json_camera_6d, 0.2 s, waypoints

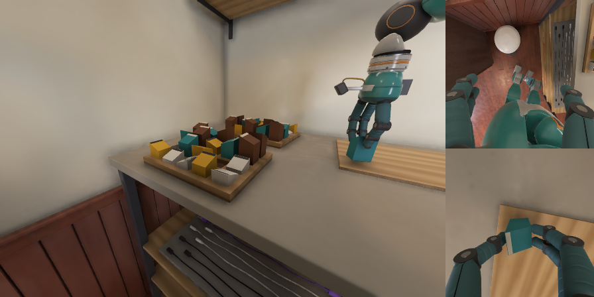R 347 -24 368, 0 94 34, 34 -32 88, 34, tips 0 -26 145, 12 25 146, -12 25 146. L -236 -90 -17, -1 94 35, 71 -24 66, 126, tips 0 75 145, 12 -74 147, -12 -74 147. Base. Head -26 20. Camera 976, 0 -94 -34
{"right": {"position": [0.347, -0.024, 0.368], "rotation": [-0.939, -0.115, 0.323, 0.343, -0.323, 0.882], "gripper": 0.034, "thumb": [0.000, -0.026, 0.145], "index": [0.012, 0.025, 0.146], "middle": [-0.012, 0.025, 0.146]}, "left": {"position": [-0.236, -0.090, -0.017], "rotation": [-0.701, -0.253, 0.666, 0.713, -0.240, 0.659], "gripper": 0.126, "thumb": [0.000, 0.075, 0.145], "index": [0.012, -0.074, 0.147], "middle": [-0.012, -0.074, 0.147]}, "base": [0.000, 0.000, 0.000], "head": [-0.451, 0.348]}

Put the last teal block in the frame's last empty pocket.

{"right": {"position": [0.283, -0.070, 0.346], "rotation": [-0.779, -0.213, 0.590, 0.627, -0.270, 0.731], "gripper": 0.019, "thumb": [0.000, -0.017, 0.142], "index": [0.012, 0.016, 0.145], "middle": [-0.012, 0.019, 0.145]}, "left": {"position": [-0.235, -0.090, -0.017], "rotation": [-0.701, -0.254, 0.666, 0.713, -0.240, 0.659], "gripper": 0.126, "thumb": [0.000, 0.075, 0.145], "index": [0.012, -0.074, 0.147], "middle": [-0.012, -0.074, 0.147]}, "base": [0.000, 0.000, 0.000], "head": [-0.451, 0.348]}
